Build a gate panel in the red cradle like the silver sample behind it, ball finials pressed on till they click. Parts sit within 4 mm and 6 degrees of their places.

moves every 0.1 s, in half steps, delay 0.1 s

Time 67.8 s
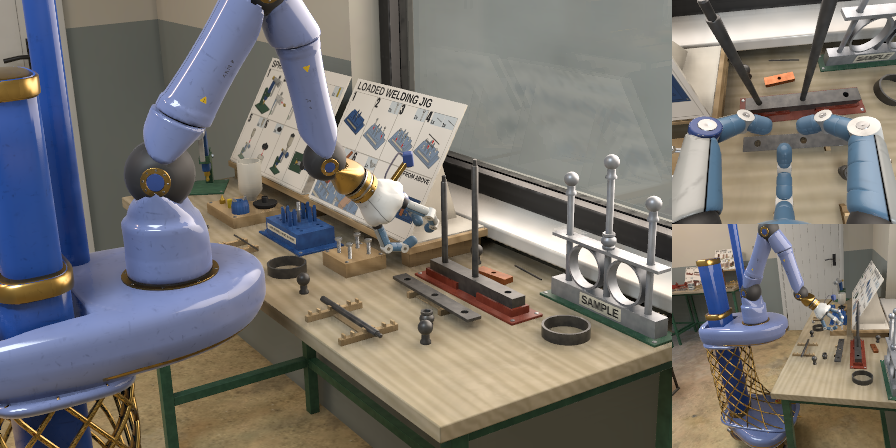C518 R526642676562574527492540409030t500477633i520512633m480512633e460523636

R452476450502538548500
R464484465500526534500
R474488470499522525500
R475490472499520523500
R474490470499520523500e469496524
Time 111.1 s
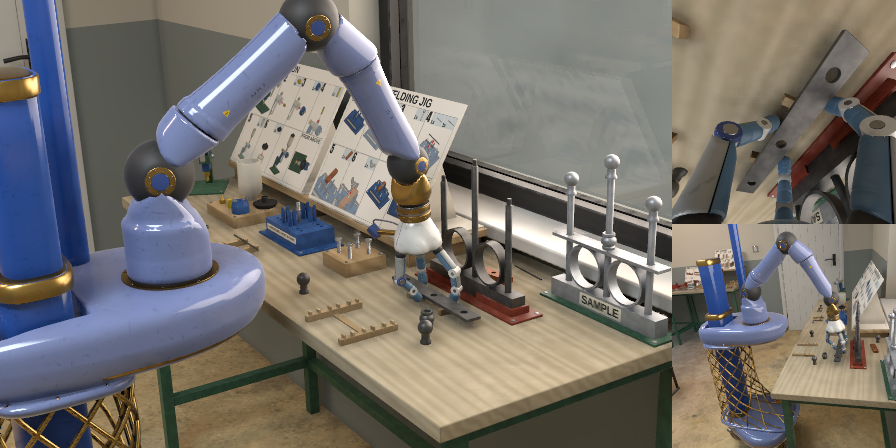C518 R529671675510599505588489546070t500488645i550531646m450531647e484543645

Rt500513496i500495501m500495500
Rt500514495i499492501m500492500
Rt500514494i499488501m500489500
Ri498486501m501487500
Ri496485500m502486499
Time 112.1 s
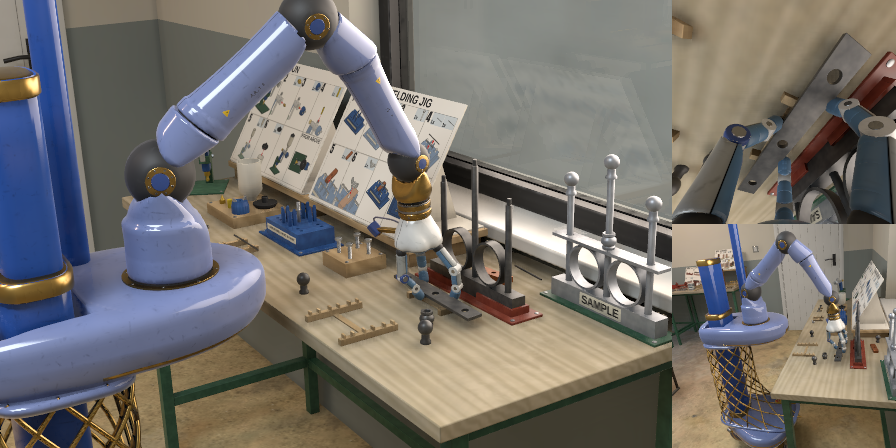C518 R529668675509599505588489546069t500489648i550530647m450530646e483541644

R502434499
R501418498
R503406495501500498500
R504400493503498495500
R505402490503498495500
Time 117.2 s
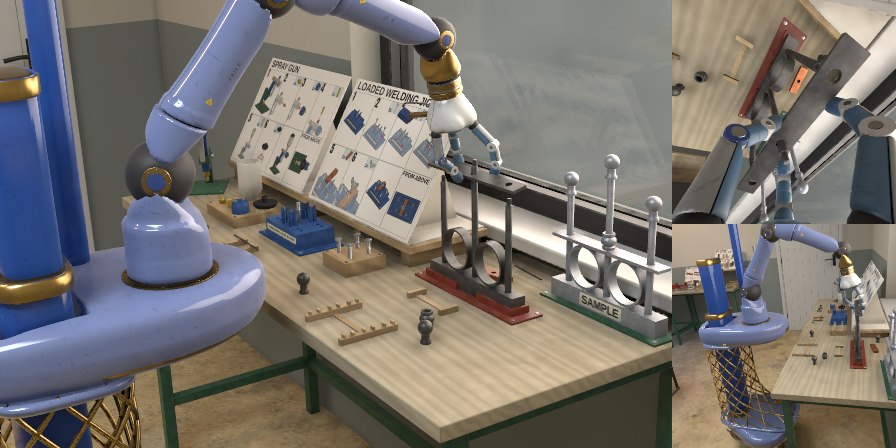C518 R548618684520597511584477550069t500489648i550530647m450529646e470529638

R499516498
R498512499
R498510499
R498510499
R498508499
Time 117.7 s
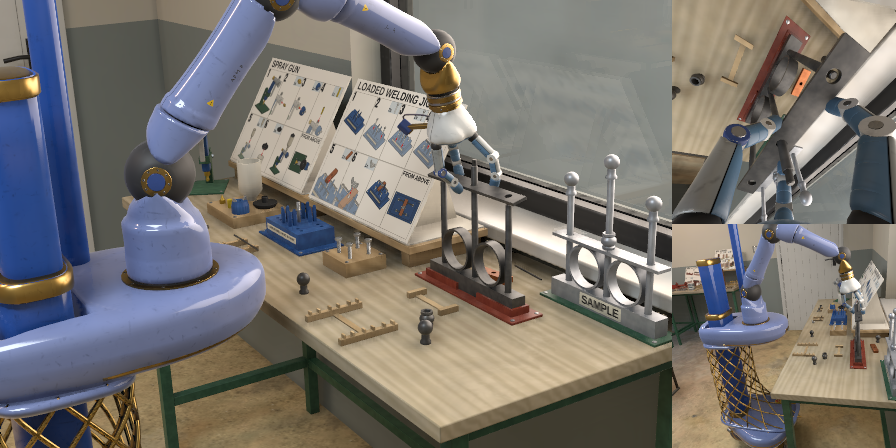C518 R548623683520597511584477550069t500489648i550530647m450529646e471530638

R496506499
R498504499
R500502500
R505500503
R507498504
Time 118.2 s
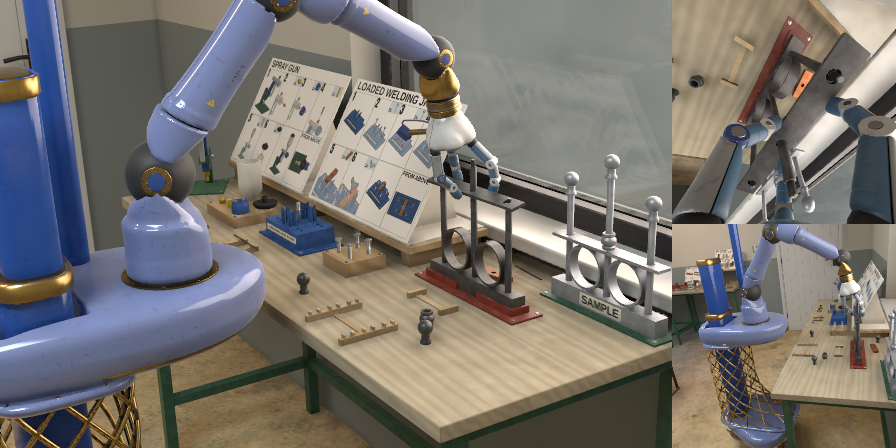C518 R548625683520597511584477550069t500489648i550530647m450529646e472530639

R505498503
R500500500
R498502499
R495502497
hold
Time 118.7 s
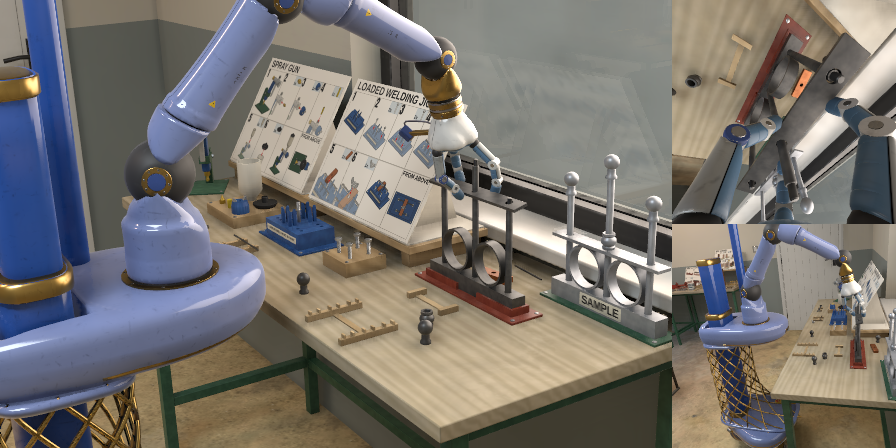C518 R548625684520597511584477550069t500489648i550530647m450529646e472531639

hold
R500498500
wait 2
R499502498
R499506498
R498510501
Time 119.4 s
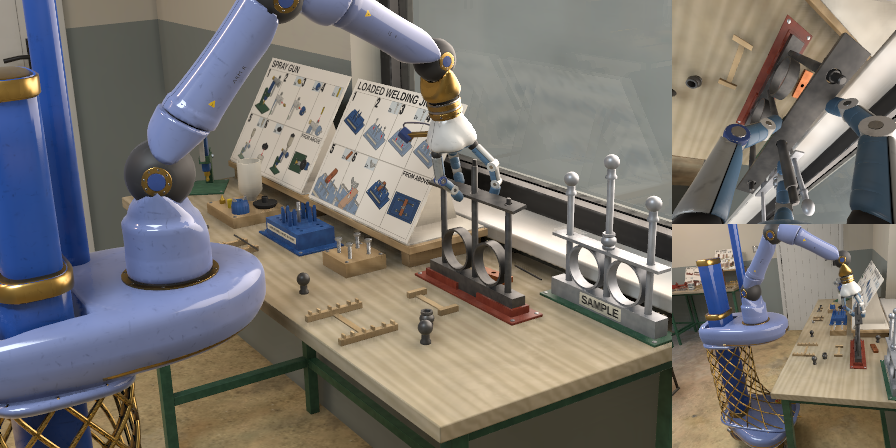C518 R548626683520597511584477549069t500489648i550530647m449529646e472531639

R498510501502502499500
R498510501
R498508499
R498508501499500498500
R500508500
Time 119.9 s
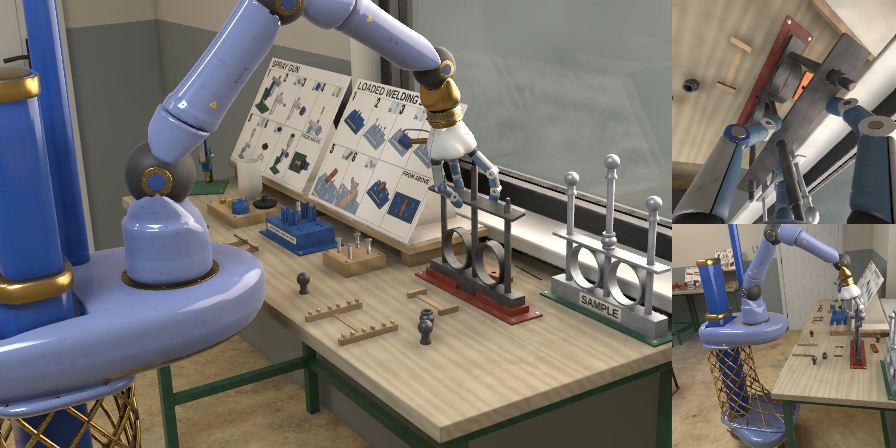C518 R548629684520597512584476548069t500489648i550530647m450529646e473531639

R500510500
R500510500
R498508501
R498508501
R498508501
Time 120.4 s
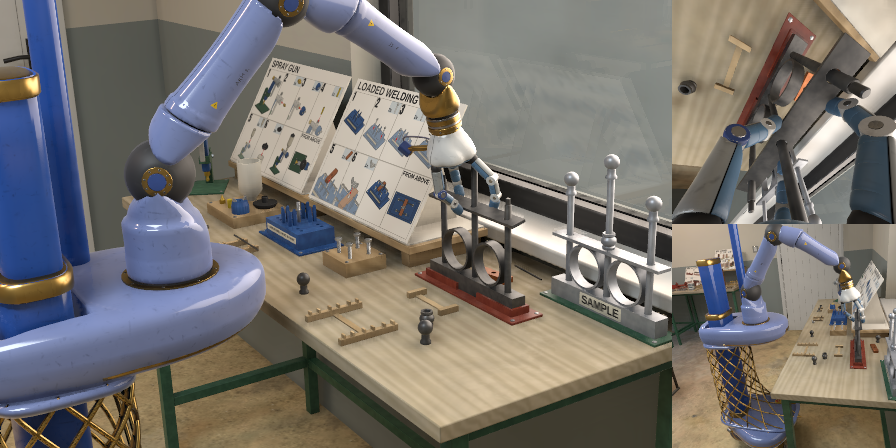C518 R548632684521597512584476548069t500489648i550530647m449529646e474532640

R500510500
R499510498
R498510499
R498508501
R500508500
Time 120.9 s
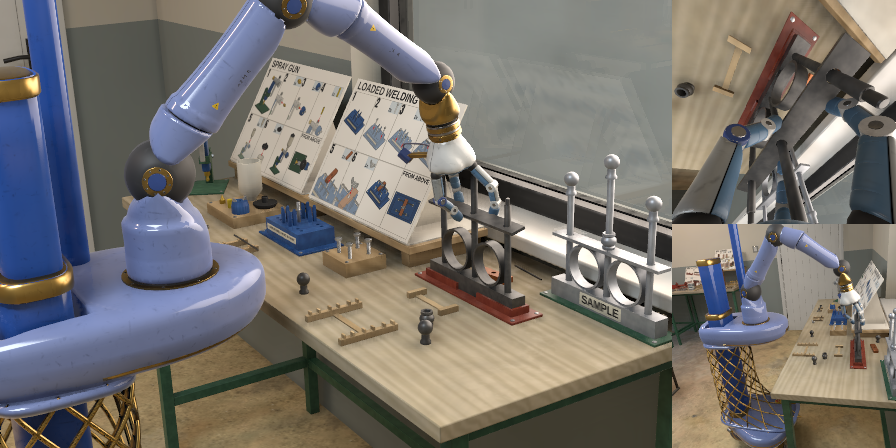C518 R548636684521597512584476549069t500489648i550530647m449529646e475533640

R500508500
R500508500
R500508500
R499510498
R499510498
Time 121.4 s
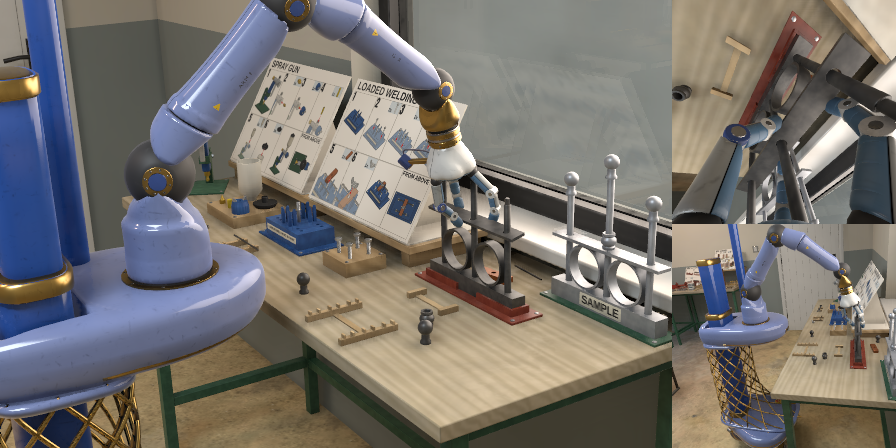C518 R548639684521597512584476548069t500489648i550530647m449529646e477534640

R498508501
R498508501
R498508501
R499510498
R499510498
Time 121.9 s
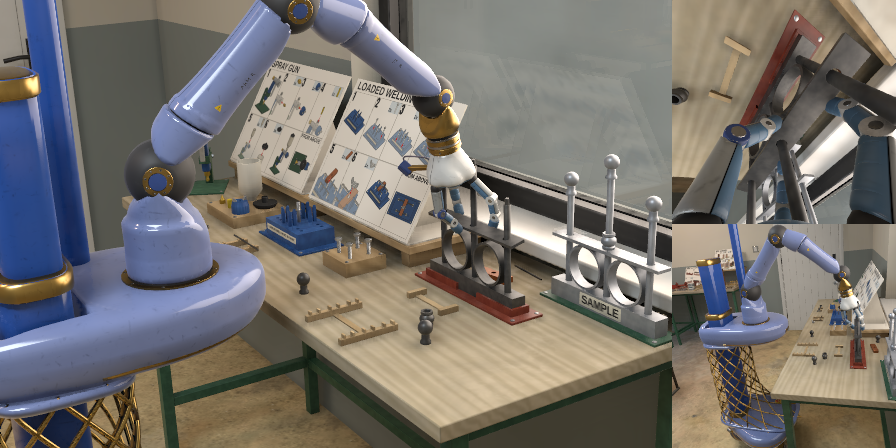C518 R548642684521597512584476548069t500489648i550530647m450529646e478535641

R500508500
R498504501
hold
hold
R500496500t500508497i500499500m501499501
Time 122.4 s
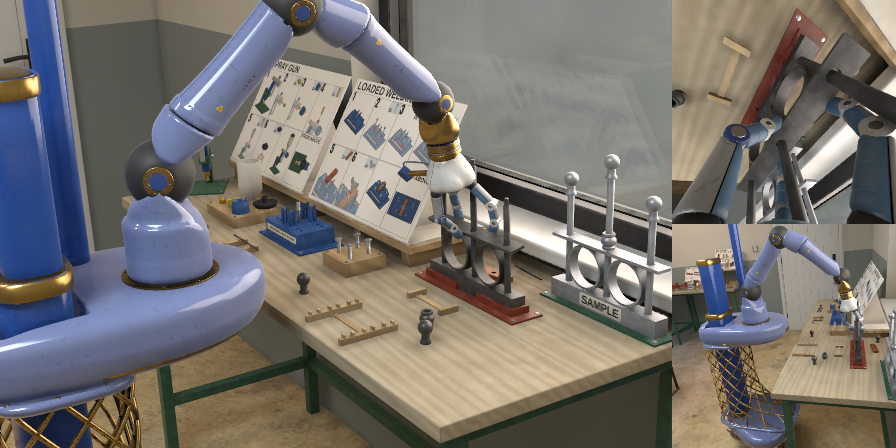C518 R548644684521597512584476548069t500489648i550530647m450529646e478536641

R500494500t500504499i495496500
R500492500t500504498i491493500
R500488500m500499500
R500478500i491493500
R497472497t500510496i498496500m504497500
R488476487t500517491i487491498m517490499
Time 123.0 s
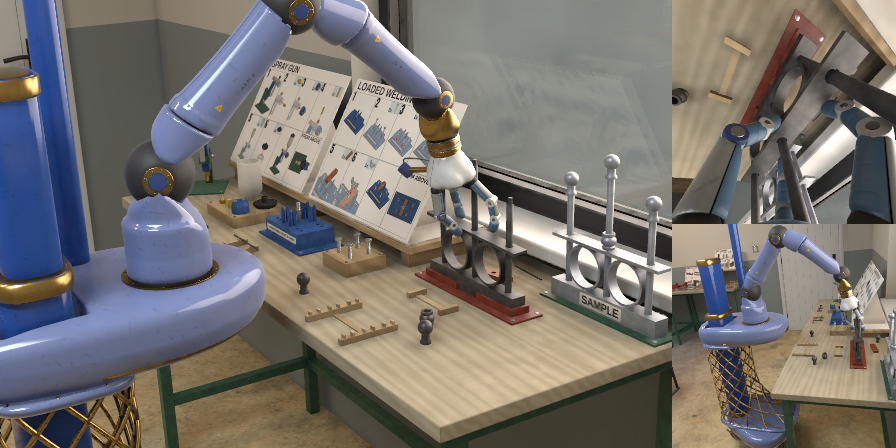C518 R548640684521597512584476548062t500490648i542526647m450529647e476534640

R479488477t500503491i477486494m530483495
R475490472t500478502i499499500m499500500
R472492471i502501501m495503501
R474492470i503502503m494503502
R476492469i492496501m507496500
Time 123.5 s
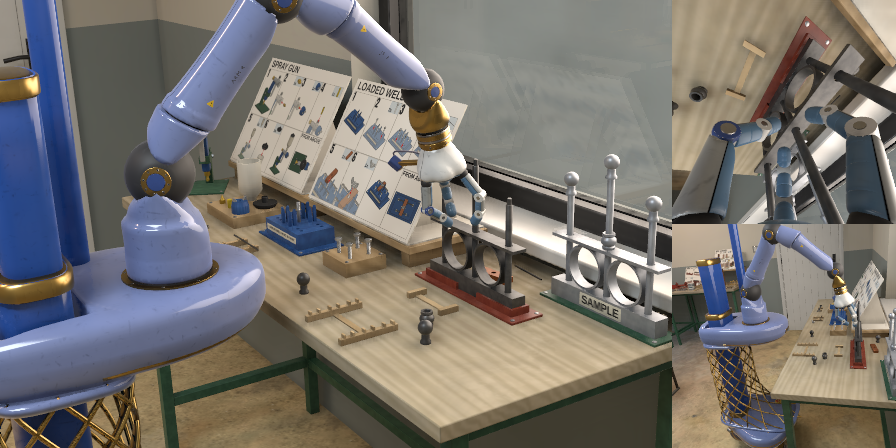C518 R542637677521597512584475548055t500479646i534520646m460523647e470529637

R474492468i490494500m510494500
R468490464i490494500m511494500
R459488447498494501500i495497500m511494500
R448490432496490499500t500502499i497498499m504498499
R444496423493484496500t500511496i487492494m512493495
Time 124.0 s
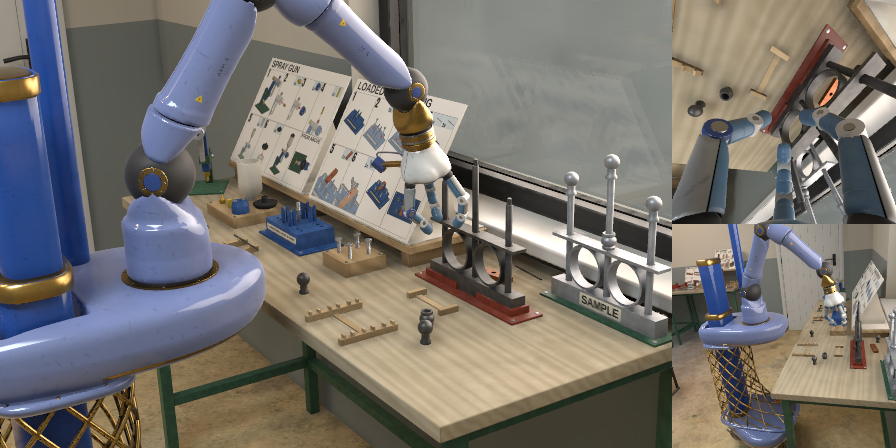C518 R533635666521597512583476551039t500475647i523514647m474515647e460523631

R444504423488480495500t500499500i499499500m502499500
R455520434488478495500t500501500i498499500m503498500
R471536450489478497500t500494502i505503503m499500502
R487556464491482497500t500497501
R498570478493486498500m500500501
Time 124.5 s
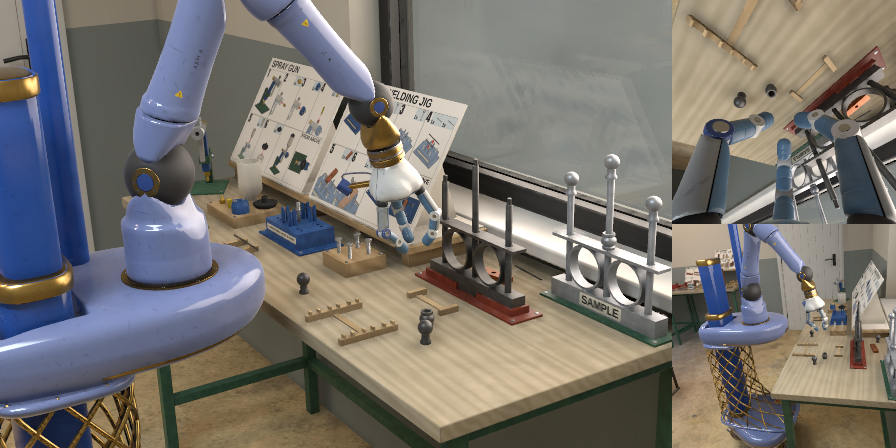C518 R522640649524597507571477567031t500477646i520511646m478512646e455521627

R507570489496492499500
R512558498
R507534502
hold
R500500500
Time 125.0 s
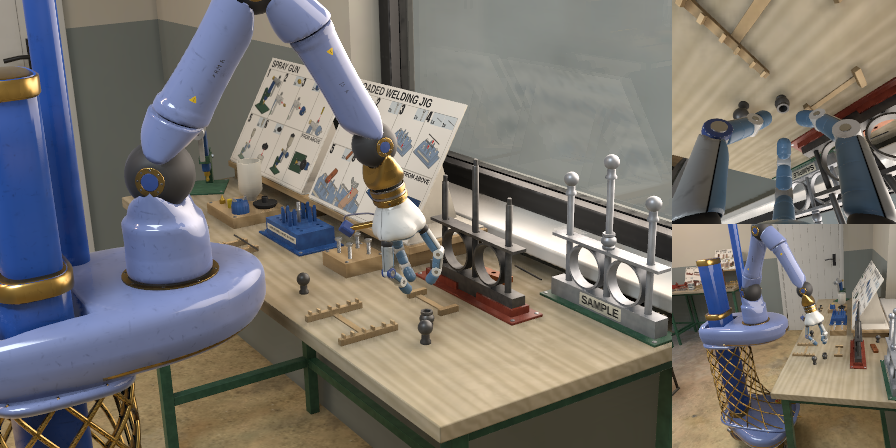C518 R523654647525597506567478571033t500475647i521512647m478513647e465526629

hold
R502504499
R504520499
R508540500499500498500
R515556502
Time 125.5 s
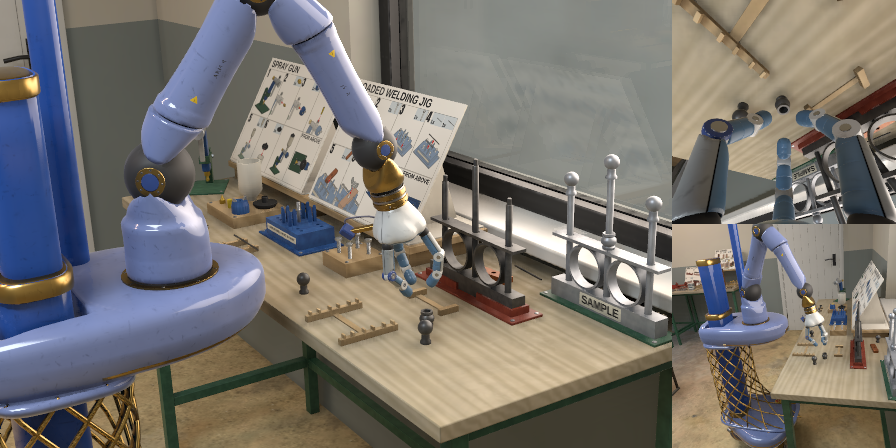C518 R524657647525597506567478571033t500475647i521512647m478513647e469528630

R516562504
R513550502
R509532502
R504516499
R500506500
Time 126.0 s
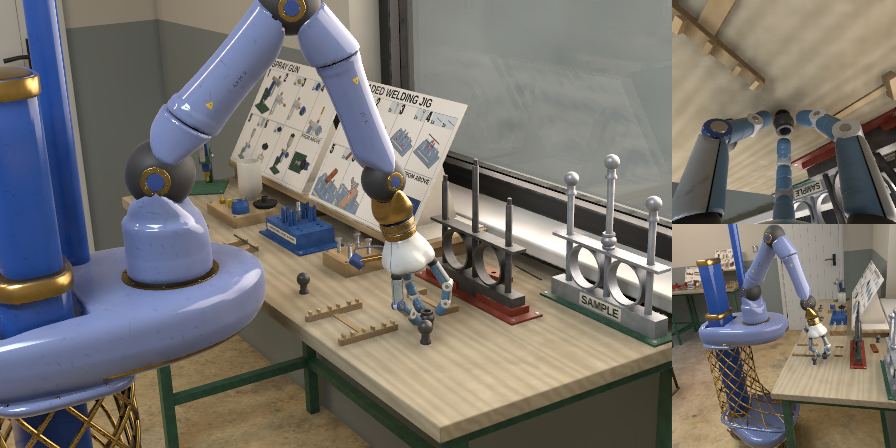C518 R527669647526597506567478571033t500475647i521512647m478513647e478536635

hold
hold
Rt500503500i497499500m503498500
Rt500505500i495497500m505497500
Rt500505500
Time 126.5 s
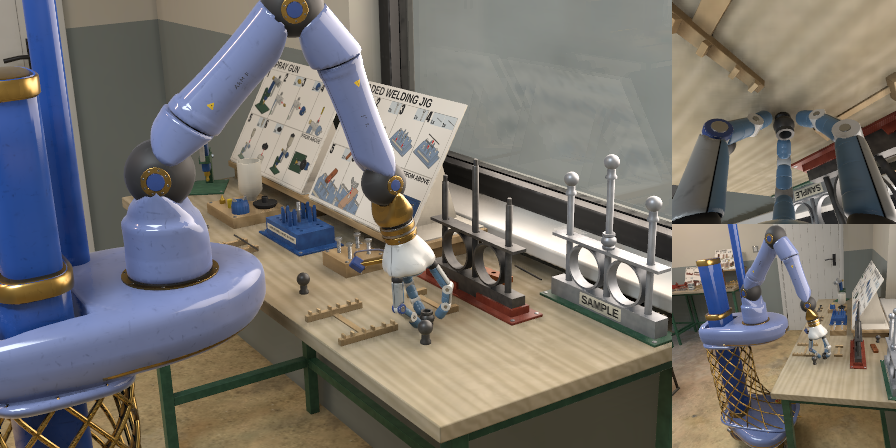C518 R527670647526596506567478571029t500478647i519511647m480511647e478536635

Rt500505500i495497500m505497500
Rt500505500i495497500m505497500
Rt500503500i499500500m501500500
Rt500503498i495497497m505497497
Rt500506497i491495495m509495495
R500498500t500508495i488493493m512493493
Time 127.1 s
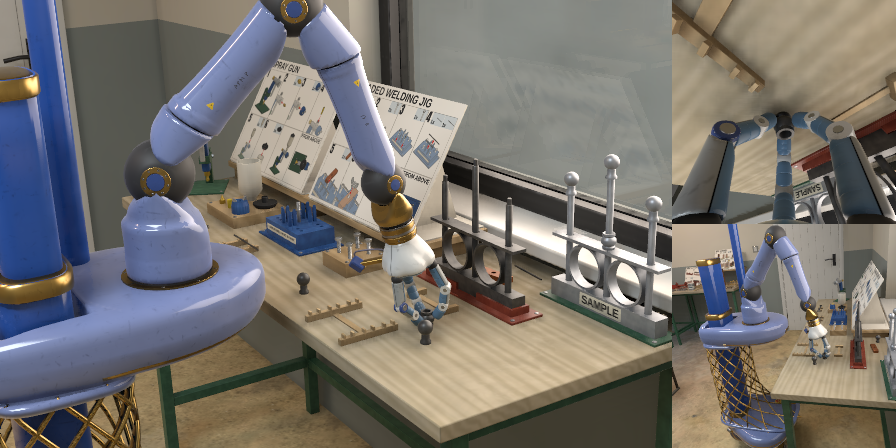C518 R527670647526596506567478571022t500482647i516509647m483510647e478535635

R500484500t500508496
R500468500
R500454500m510494495
R501444502
R503426503500498500500
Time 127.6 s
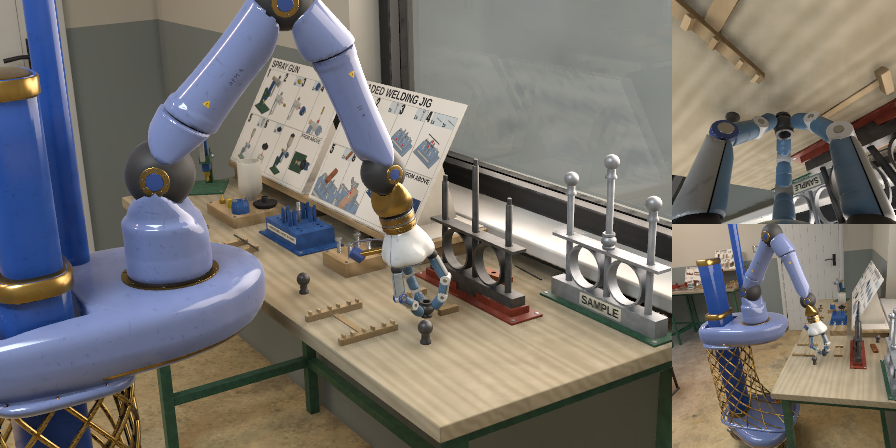C518 R527662647526596506567478571020t500482646i515509646m484509646e472530632

R504406507499496498500
R506388515501494496500
R509380522503490495500
R512378528503488495500
R514378533505486494500
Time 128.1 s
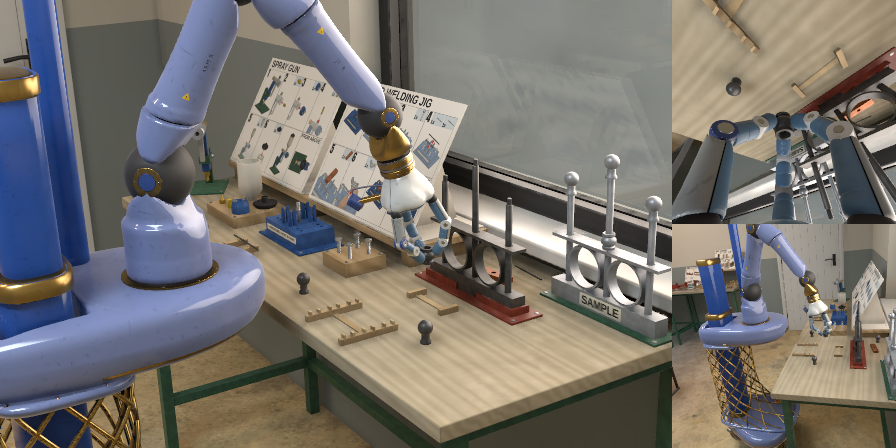C518 R529635651529595508562475575020t500482646i515509646m484509646e452519627

R516380539506484492500
R521382544505482490500
R531390549505482490500
R539400553505482490500
R545424551505484490500
